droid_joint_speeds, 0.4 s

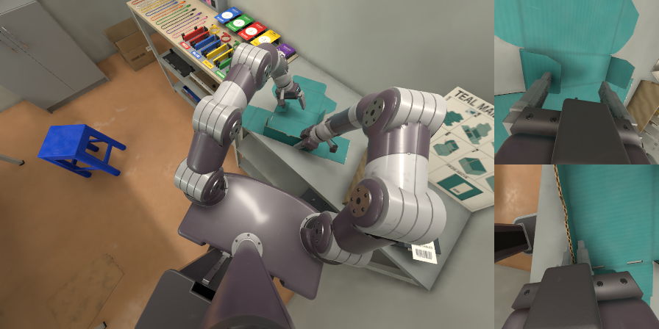R joints -9 19 47 88 45 29 -121, 419 -53 27, 1 35 -94, 100 -1 1, 7. L joints -6 49 19 64 40 43 -26, 600 35 62, 15 -46 -88, -9 -89 45, 94. Torso joints 721. Base. Camera -5 22 711, 33 14 -93, 39 -92 0

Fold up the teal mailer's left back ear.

[0.00, 0.00, 0.00, 0.00, 0.00, 0.00, 0.00, 1.00, -0.03, 0.09, -0.02, -0.06, -0.08, -0.06, 0.08, 0.00, 0.000, 0.000, 0.000, 0.000]
